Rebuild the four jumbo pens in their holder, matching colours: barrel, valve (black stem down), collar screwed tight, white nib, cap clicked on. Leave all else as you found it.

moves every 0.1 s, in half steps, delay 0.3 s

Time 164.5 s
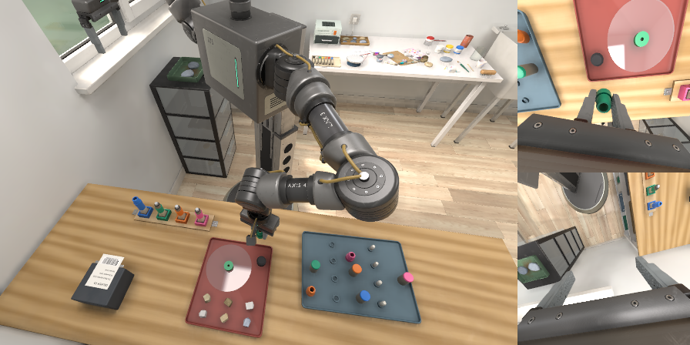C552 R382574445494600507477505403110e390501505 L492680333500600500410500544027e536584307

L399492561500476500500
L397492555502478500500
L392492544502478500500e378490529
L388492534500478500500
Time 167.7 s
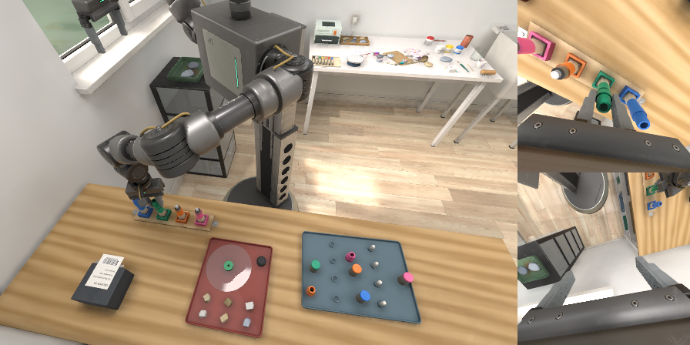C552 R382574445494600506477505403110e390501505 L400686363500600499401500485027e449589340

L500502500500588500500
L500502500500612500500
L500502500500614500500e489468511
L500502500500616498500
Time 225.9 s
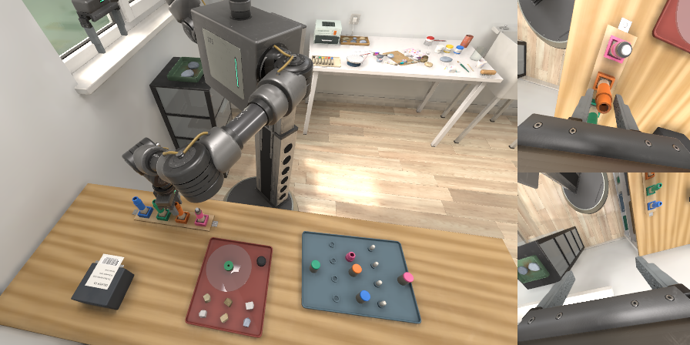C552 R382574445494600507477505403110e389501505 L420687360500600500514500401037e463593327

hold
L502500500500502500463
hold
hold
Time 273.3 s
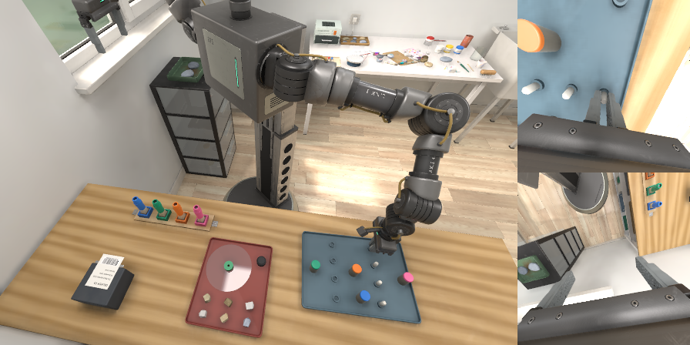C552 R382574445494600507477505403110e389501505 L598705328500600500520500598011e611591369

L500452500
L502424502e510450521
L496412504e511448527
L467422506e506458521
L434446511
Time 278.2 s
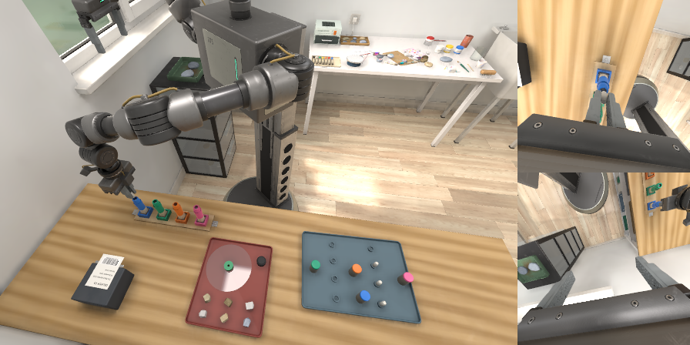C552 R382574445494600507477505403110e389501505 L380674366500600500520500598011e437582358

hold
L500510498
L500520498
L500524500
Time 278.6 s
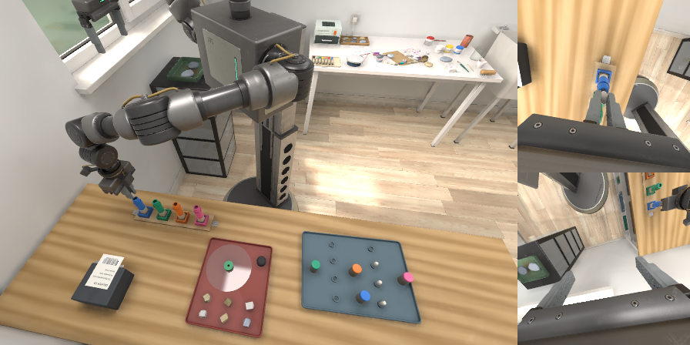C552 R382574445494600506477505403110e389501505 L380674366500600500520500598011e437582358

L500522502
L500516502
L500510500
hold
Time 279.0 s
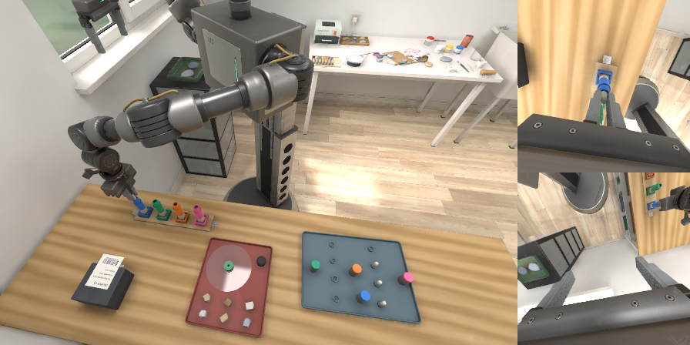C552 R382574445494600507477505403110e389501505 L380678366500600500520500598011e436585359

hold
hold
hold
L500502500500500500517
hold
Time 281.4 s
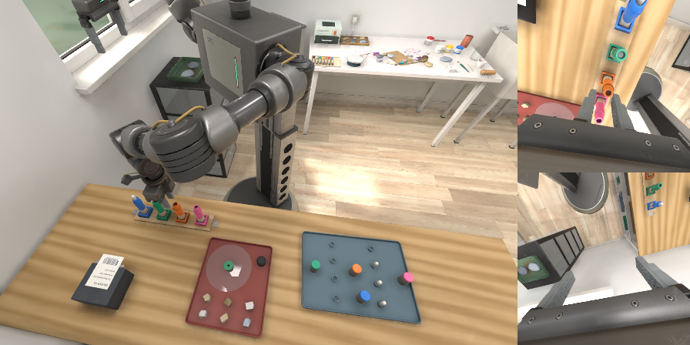C552 R382574445494600506477505403110e389501505 L423672356499600500511500599028e469576322

L614510474500494500500e597506461
L616510475500492500500e605504463
L614510474502492498500
L614512470500492498500
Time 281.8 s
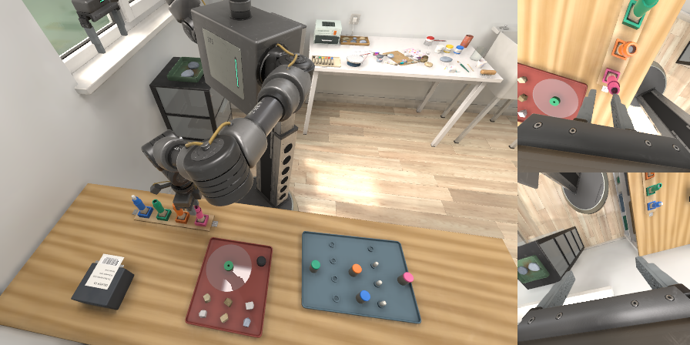C552 R382574445494600506477505403110e389501505 L446674350499600500506500600028e488578312

L613512464500494498500
L610512456500494500500
L606510449500492500500
L606510449500492500500
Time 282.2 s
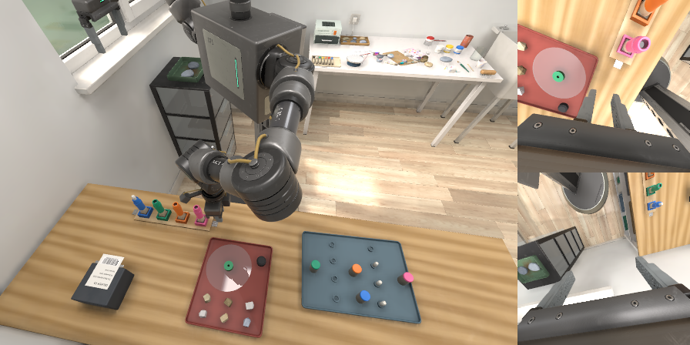C552 R382574445494600506477505403110e389501505 L469677344500600500500500600028e511580307

L608510452500492498500
L611510460500494498500
L612510468500494500500
L615510479500492500500
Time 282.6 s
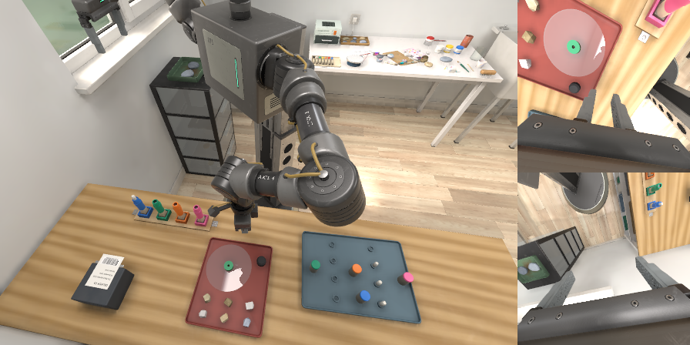C552 R382574445494600507477505403110e389501505 L490679334499600500495500600028e541582308

L616510485498492500500
L618510493498492500500
L617512499500492500500
L617512499500492500500
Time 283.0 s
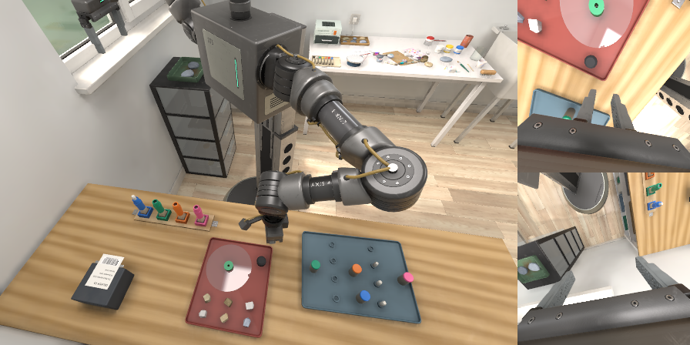C552 R382574445494600507477505403110e389501505 L513681328500600501490499600028e569585319

L615510495500494498500e598512599
L614510487500494498500
L613512480500492500500
L617512477500492500500
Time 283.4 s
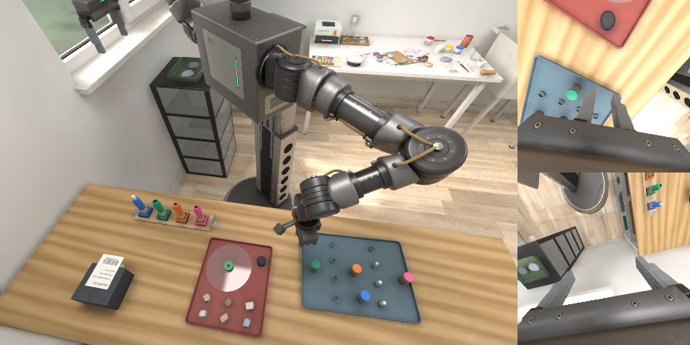C552 R382574445494600507477505403110e389501505 L536683326499600500485500599028e592587338

L616510475498494500500e542502573
L616510475498494498500e533502562
L612510472498492500500e525498549
L614510472500492500500e518496538
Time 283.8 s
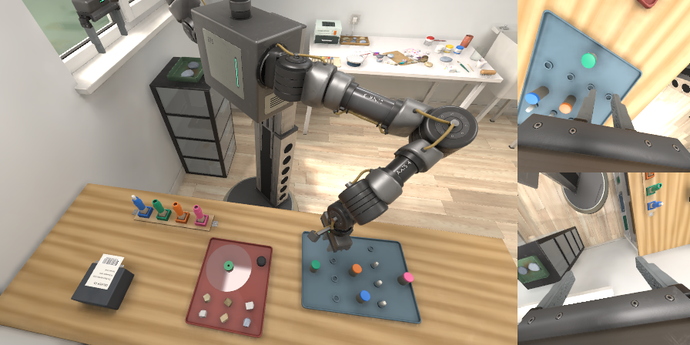C552 R382574445494600507477505403110e389501505 L559685322499600501480499598028e604587354

L612512474500494500500e511498525
L599514477500494498500e505500511
L578518483
L552524488
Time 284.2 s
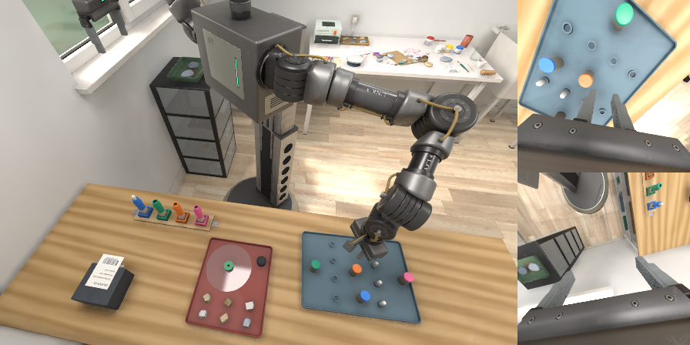C552 R382574445494600506477505403110e389501505 L582687316499600500475499597028e608587363

L527526493
L506520497498500500500
L500512500
hold
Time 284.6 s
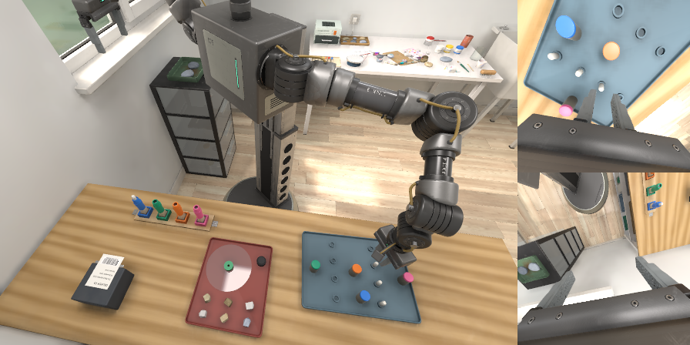C552 R382574445494600506477505403110e390501505 L596691313500600501473499596028e608588362

hold
hold
hold
L500518502
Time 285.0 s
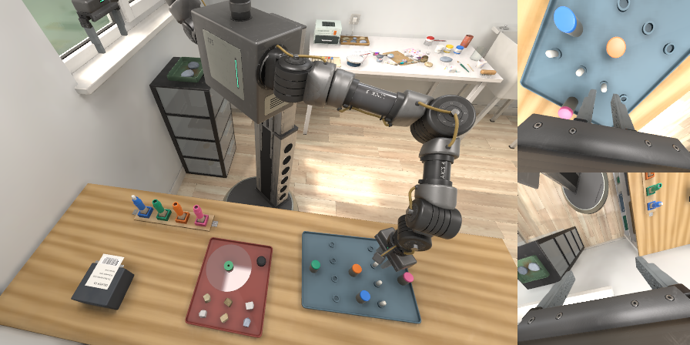C552 R382574445494600506477505403110e390501505 L597694313500600500473500596028e608589362

L502538502e495526493
L502550502
L500546500
L500532500
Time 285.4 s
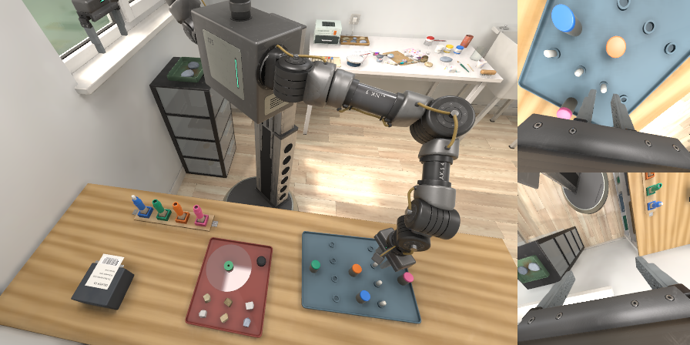C552 R382574445494600506477505403110e390501505 L597697313500600500473500596028e607591361

L498518500
hold
hold
hold
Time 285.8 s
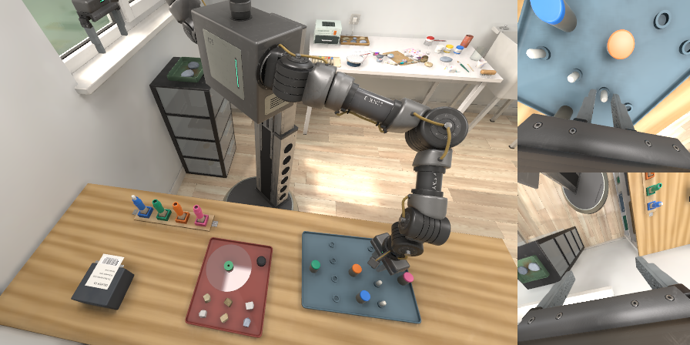C552 R382574445494600507477505403110e389501505 L597704313500600500473500596028e606595359

L502500500500500500480
hold
L500500500
hold
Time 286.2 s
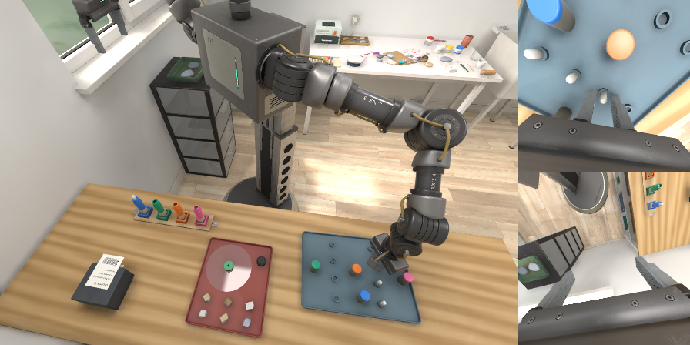C552 R382574445494600507477505403110e389501505 L597705313500600500473500596026e606595359

hold
L500500500500500500496
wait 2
L500478502
L500454502
L500426502e514464520
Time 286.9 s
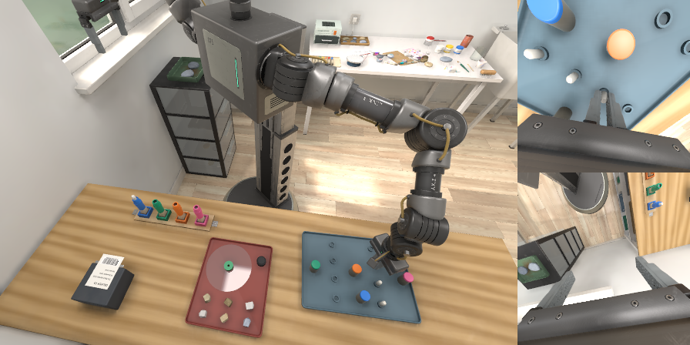C552 R382574445494600507477505403110e389501505 L597705313500600500473500596011e606595359

L496414502e514458522
L473422507e512466521
L444444514e507480513
L413468518e500496500
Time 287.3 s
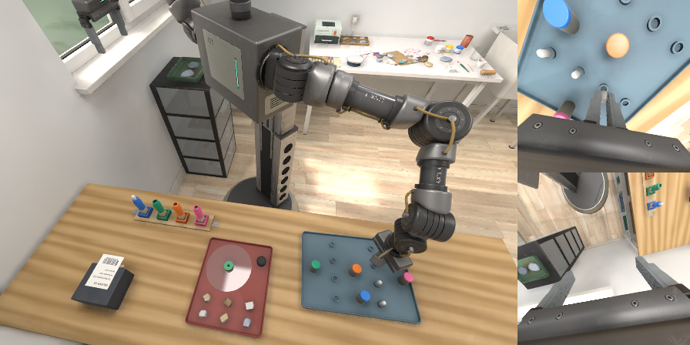C552 R382574445494600507477505403110e389501505 L597694313500600500473500596011e608588363

L395482522e492500481
L384488525e487504470
L384490529e482508462
L384490527
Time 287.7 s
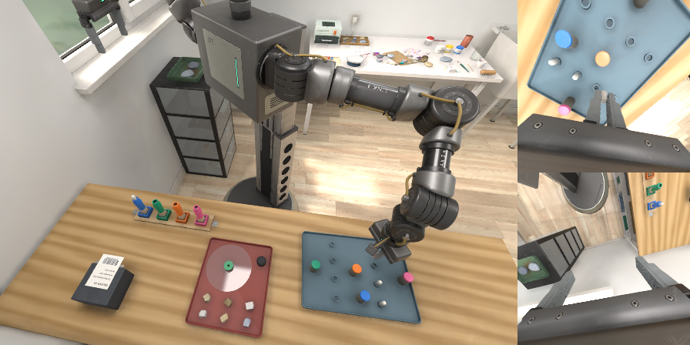C552 R382574445494600507477505403110e389501505 L585684316500600499473501596011e608585363

L386490526e463494432
L386492526e455482418
L386492526e442486411
L383490519e430496406
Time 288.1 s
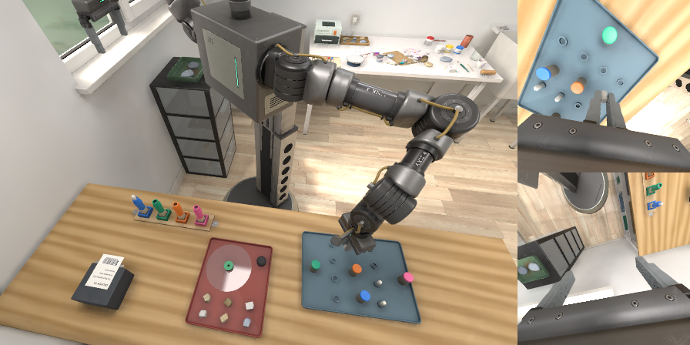C552 R382574445494600507477505403110e389501505 L561682322500600499473501596011e603586353

L382490511e416504402
L381490503e402506403
L382490497
L383490499
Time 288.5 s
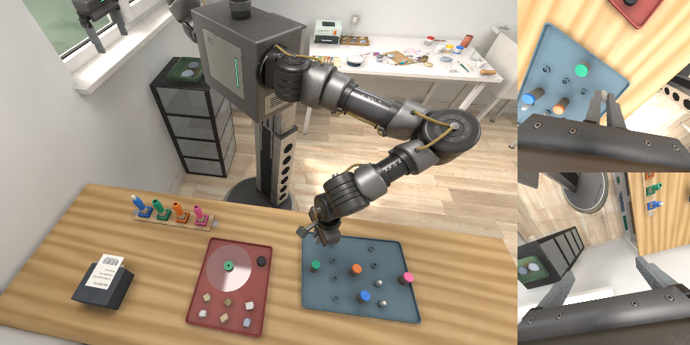C552 R382574445494600507477505403110e389501505 L539680327500600500473500596011e590584335

L382490507
L385490517
L385490523e364492440
L388490534e359486450
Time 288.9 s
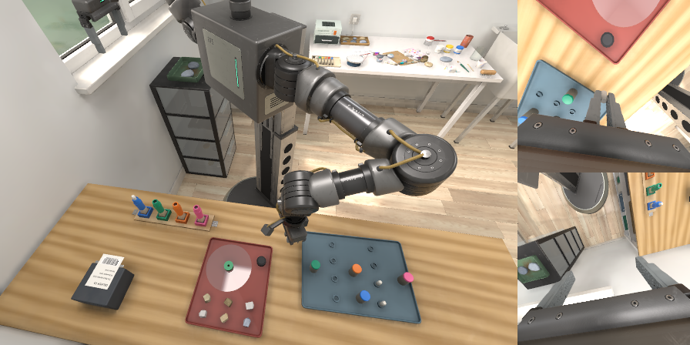C552 R382574445494600507477505403110e389501505 L515678327500600500473500596011e566585317

L389490540
L394490549
L395490553
L395490553e355492498
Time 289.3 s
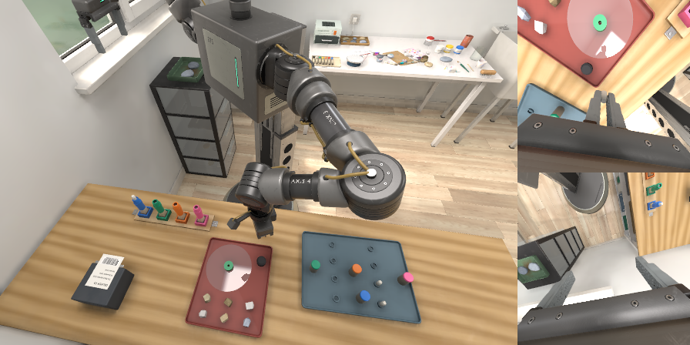C552 R382574445494600507477505403110e389501505 L492677333500600500473500596011e538583307

L394490549e360484509
L391490540e369484518
L387490536e379484525
L386490532
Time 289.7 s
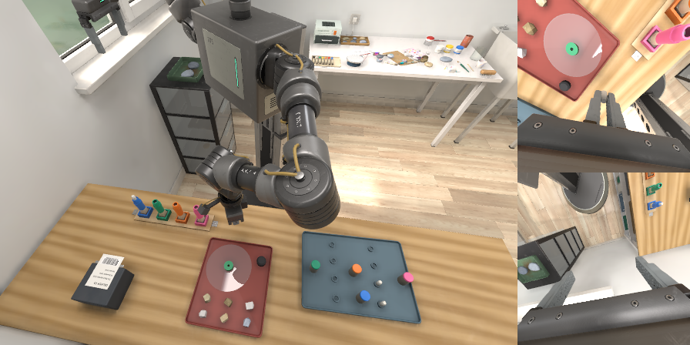C552 R382574445494600507477505403110e389501505 L471675343500600500473500596011e509581307

L386490528
L386490526
L386490526
L386490528
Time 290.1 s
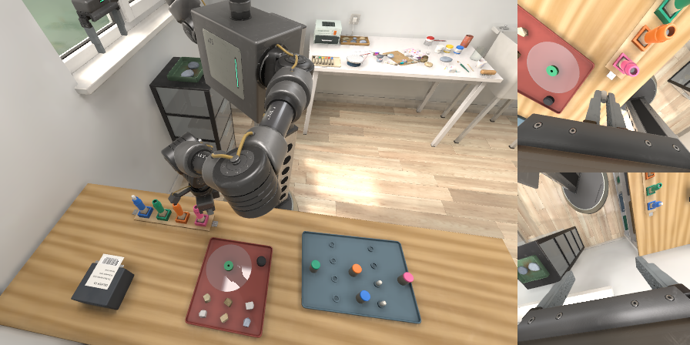C552 R382574445494600507477505403110e389501505 L449673351500600500473500596011e486579313

L386492528e407480560
L386490528e410470564
L388490526e414478571
L401496523
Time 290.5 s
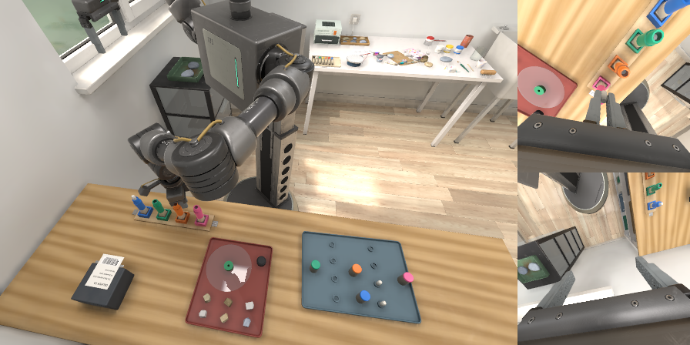C552 R382574445494600507477505403110e389501505 L426671356500600500473500596011e467577323

L419504519
L448514512
L473522505
L492520501
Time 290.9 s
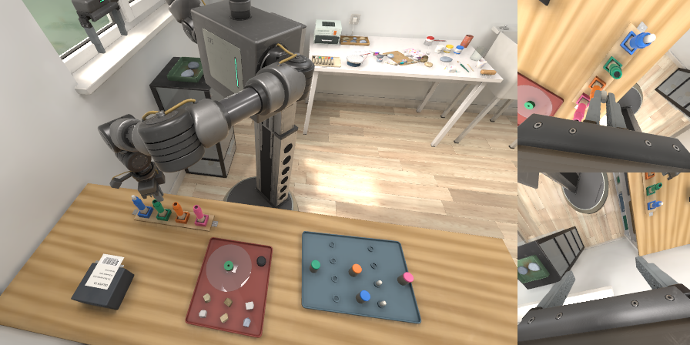C552 R382574446494600506477505403110e389501505 L405670362500600500473500596011e452575336

L498512500
hold
hold
hold
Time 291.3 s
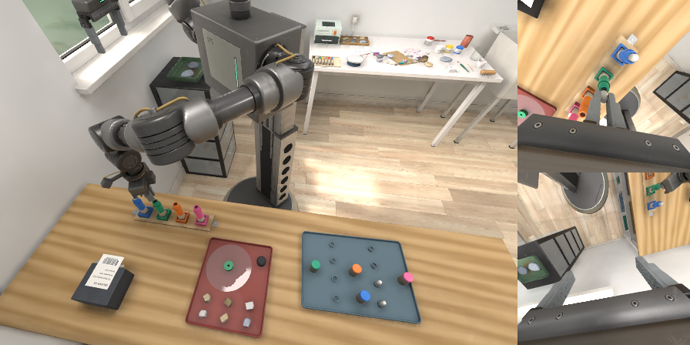C552 R382574445494600507477505403110e389501505 L400673363500600500473500596011e450578339

L502510500
L502520500
L502526500
L500522500
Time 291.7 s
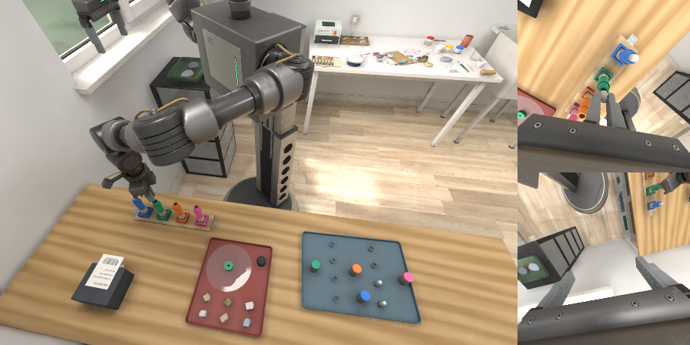C552 R382574445494600506477505403110e389501505 L400674363500600500473500596011e449578339

L500516500
L500510500
hold
hold
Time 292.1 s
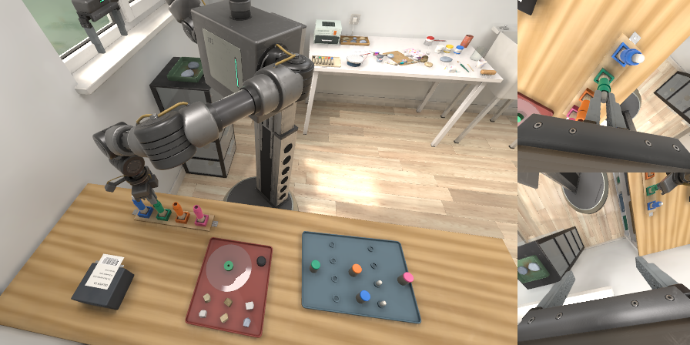C552 R382574445494600507477505403110e389501505 L400679363500600500473500596011e449582340

L500502500
hold
hold
L500502500500500500517
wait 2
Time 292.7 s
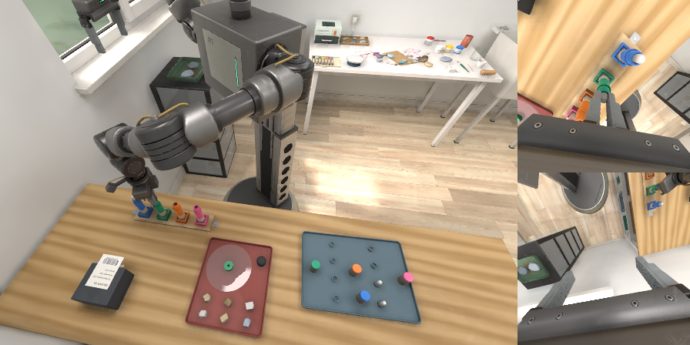C552 R382574445494600506477505403110e389501505 L400679363500600500473500596011e449582340

hold
hold
hold
L500478500
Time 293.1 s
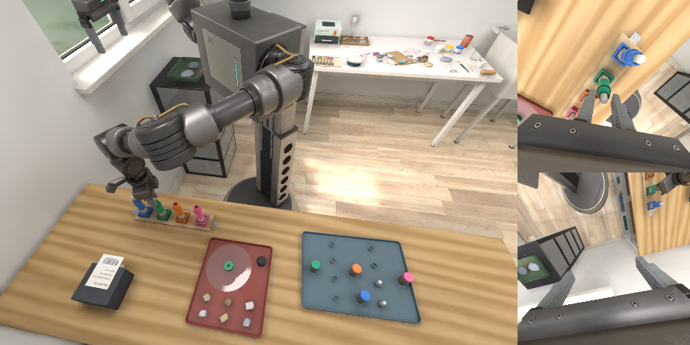C552 R382574445494600507477505403110e389501505 L400679363500600500473500596028e449582340

L504456500
L517446496
L538456488
L567474477
L594492470
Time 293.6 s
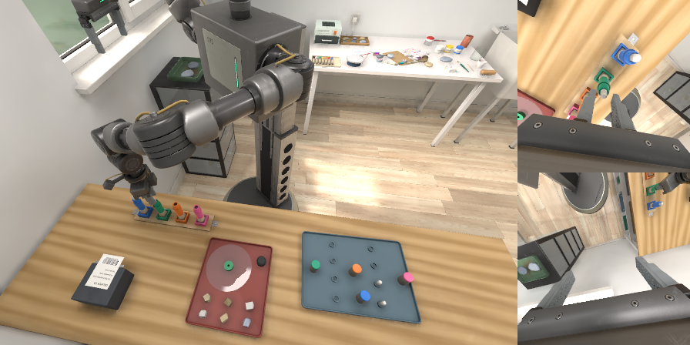C552 R382574445494600507477505403110e389501505 L401673363500600500473500596028e451577338

L613506464
L617512463e588498435
L615512465
L615512465
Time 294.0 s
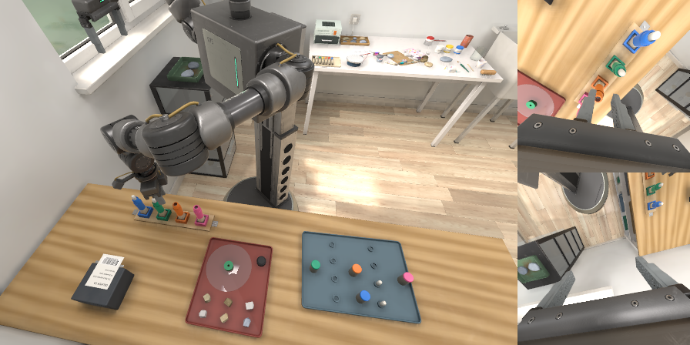C552 R382574445494600506477505403110e389501505 L417670357499600500473500596028e463575326

L615512465
L615512465
L615512465
L617512463e612506468
